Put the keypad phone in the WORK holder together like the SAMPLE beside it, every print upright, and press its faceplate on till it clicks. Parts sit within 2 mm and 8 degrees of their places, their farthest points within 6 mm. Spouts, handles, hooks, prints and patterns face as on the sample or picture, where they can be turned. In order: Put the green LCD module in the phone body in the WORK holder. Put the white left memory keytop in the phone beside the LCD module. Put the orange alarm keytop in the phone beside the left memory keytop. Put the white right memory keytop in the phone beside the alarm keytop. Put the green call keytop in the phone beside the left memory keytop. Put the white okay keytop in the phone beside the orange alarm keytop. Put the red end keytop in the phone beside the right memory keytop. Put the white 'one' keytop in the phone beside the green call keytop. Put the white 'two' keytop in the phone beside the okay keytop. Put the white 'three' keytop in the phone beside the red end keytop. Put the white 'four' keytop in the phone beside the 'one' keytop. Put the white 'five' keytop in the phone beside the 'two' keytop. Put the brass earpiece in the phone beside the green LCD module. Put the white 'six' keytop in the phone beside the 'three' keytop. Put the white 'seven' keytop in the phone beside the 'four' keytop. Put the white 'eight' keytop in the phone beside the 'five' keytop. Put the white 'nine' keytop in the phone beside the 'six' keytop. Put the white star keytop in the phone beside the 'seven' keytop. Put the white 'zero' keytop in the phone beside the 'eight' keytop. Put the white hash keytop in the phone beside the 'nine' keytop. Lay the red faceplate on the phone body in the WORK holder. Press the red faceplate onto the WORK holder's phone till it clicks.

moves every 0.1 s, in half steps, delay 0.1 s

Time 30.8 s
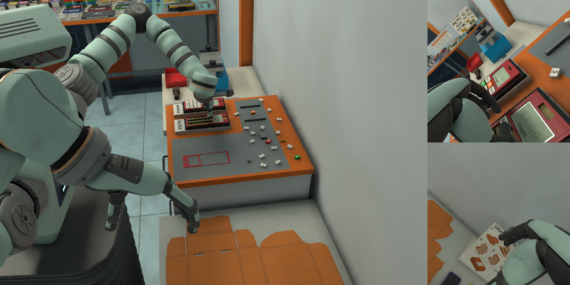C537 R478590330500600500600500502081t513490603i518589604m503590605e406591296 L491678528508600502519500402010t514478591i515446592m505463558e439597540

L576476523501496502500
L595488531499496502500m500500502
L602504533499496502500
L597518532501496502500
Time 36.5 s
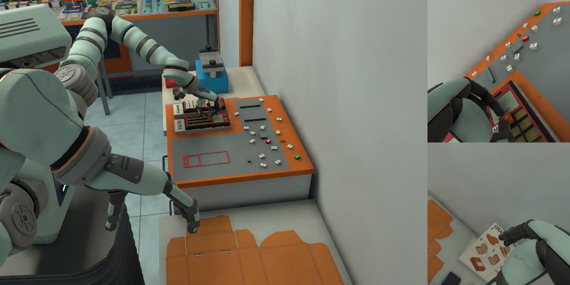C537 R478590330500600500600500502081t513490603i518589604m503590605e406591296 L491678524502600491402500481002t515473591i516454592m506463558e406603553

L498504501
L498504499
L498504499
hold
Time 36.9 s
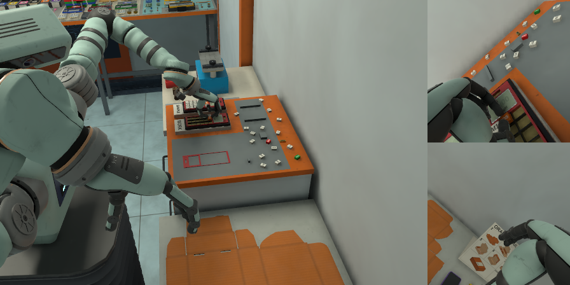C537 R478590330500600500600500502081t513490603i518589604m503590605e406591296 L491680524502600491402500481002t515473591i516454592m506463558e407603553

L498498501
hold
hold
L498496501t501498499i500502499
Lt500499500i500501500
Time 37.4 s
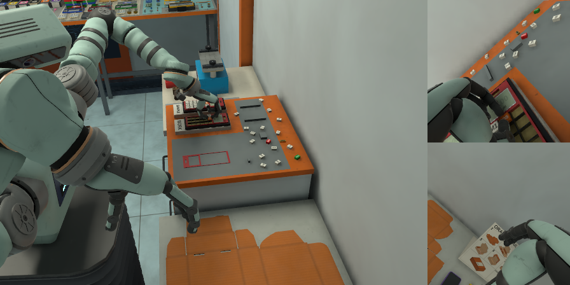C537 R478590330500600500600500502081t513490603i518589604m503590605e406591296 L491680524502600491402500481002t515473591i516454592m506463558e407603553

L498494501t500501500i500499500
L499492498t500502500i500498500
L503488495500496500500t500503500i500497500
L511482489500488500500t499506500i499491500m500500502
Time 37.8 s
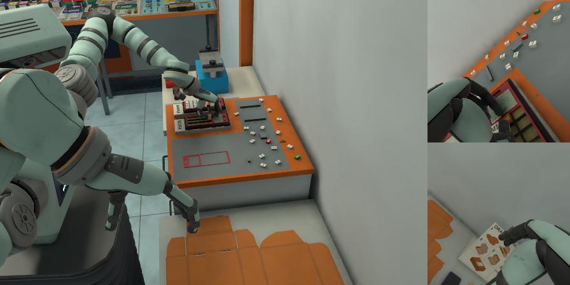C537 R478590330500600500600500502081t513490603i518589604m503590605e406591296 L491679524502600491402500481004t515474591i516452592m506463558e407603553

L533474475500474500500t500504500m500500503
L553468459502456499500t500501500i499494499m500500504
L576476443502440501500t500499500
L589488431502430501500
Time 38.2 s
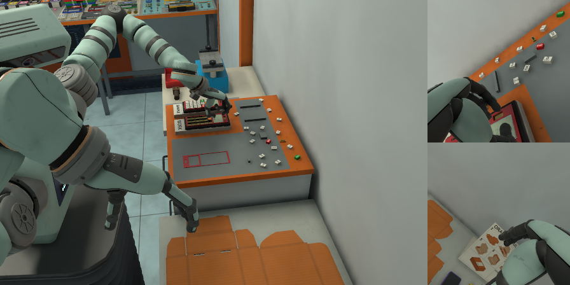C537 R478590330500600500600500502081t513490603i518589604m503590605e406591296 L500674517504600492410500456011t515478591i515444592m506464561e418601550

L597494427502424501500
L596496425502422501500
L594504426504424501500
L591514428504426499500
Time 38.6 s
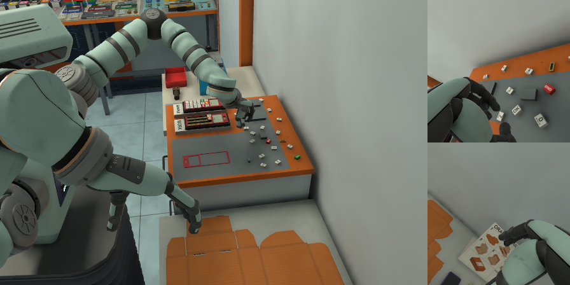C537 R478591330500600500600500502081t513490603i518589604m503590605e406591296 L522674501505600496448499414011t515477591i515444591m506463562e452599531

L581524437502434499500
L563530450500448500500
L537524469500468500500
L517512487499486498500
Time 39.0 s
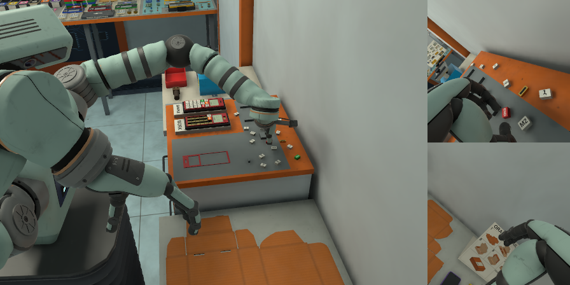C537 R478591329500600500600500502081t513490603i518589604m503590605e406591296 L539680488505600500491500400011t515477591i515444591m506463562e472608502

L504504499499494498500
hold
hold
hold
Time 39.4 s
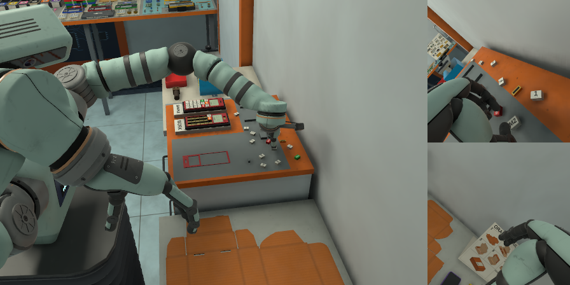C537 R478590330500600500600500502081t513490603i518589604m503590605e406591296 L540681488505600500496500400011t515477591i515444591m506463562e474612497

hold
hold
L499496504
hold
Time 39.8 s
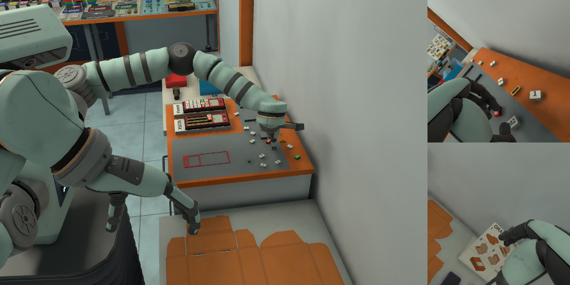C537 R478591329500600500600500502081t513490603i518589604m503590605e406591296 L540681487505600500495500400011t515477591i515444591m506463562e474612497

hold
L499498502
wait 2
L498504501
L498510501
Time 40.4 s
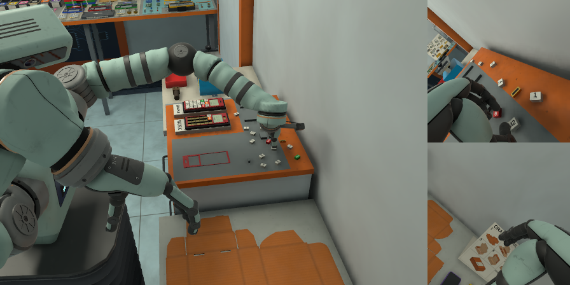C537 R478590329500600500600500502081t513490603i518589604m503590605e406591296 L540681488505600500495500400011t515477591i515444591m506463562e474612497

L498514501
L498514501
L498512501
L496508501
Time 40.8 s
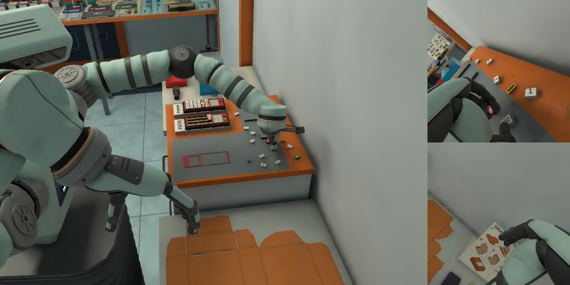C537 R478590329500600500600500502081t513490603i518589604m503590605e406591296 L541684487505600500495500400011t515477591i515444591m506463562e474614496

hold
L499500502
hold
hold
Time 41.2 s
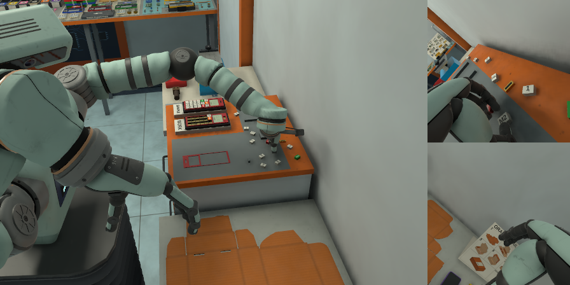C537 R478590329500600500600500502081t513490603i518589604m503590605e406591296 L541686487505600500495500400011t515477591i515444591m506463562e475615496

hold
Lt500495500i500505500
hold
hold
Li500505500
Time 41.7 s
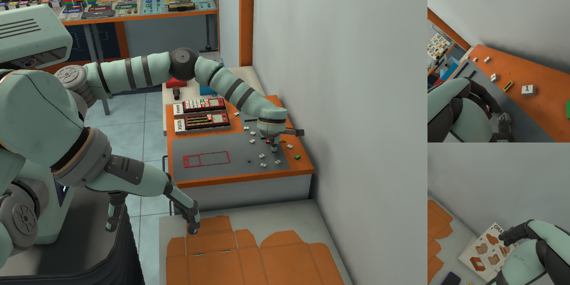C537 R478590329500600500600500502081t513490603i518589604m503590605e406591296 L541686487505600500495500400005t515474591i515448591m506463562e475615495

Lt500499500i501505500
Lt500499500
Lt500498500i501505500
Lt500500499i500501499
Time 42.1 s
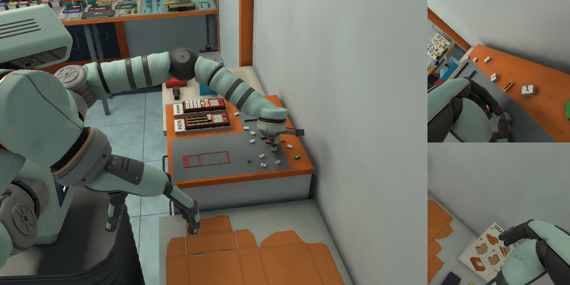C537 R478590329500600500600500502081t513490603i518589604m503590605e406591296 L541686487505600500495500400002t515472591i516452592m506463562e475615495

Lt500499498i500502498m500500498
Lt500497498i500503498
L497496503m500500497
L497492503500502500500
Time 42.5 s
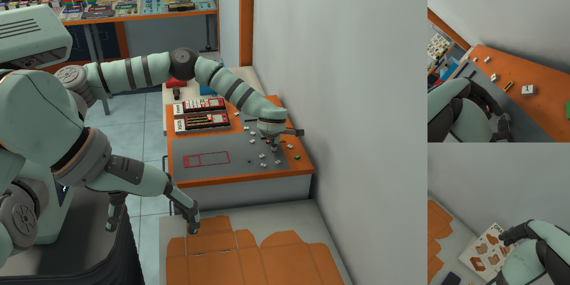C537 R478591329500600500600500502081t513490603i518589604m503590605e406591296 L541686487505600500495500400002t514473590i515453591m506463560e475615495

L489484507500506500500m500500498
L479472514499514498500t501497499
L462460527499530498500
L438454541500546500500
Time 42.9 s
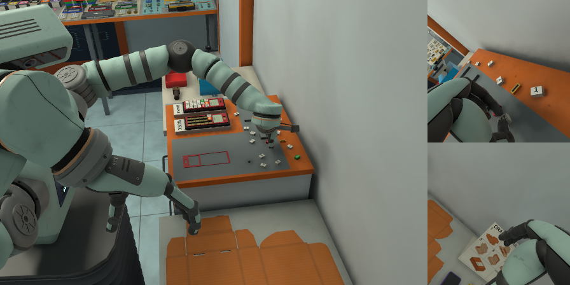C537 R478591329500600500600500502081t513490603i518589604m503590605e406591296 L538682489506600499487500401002t514473590i515453592m506463558e473611500

L421456554500558500500
L411466561498568501500
L407480562498572501500
L407490562498574501500
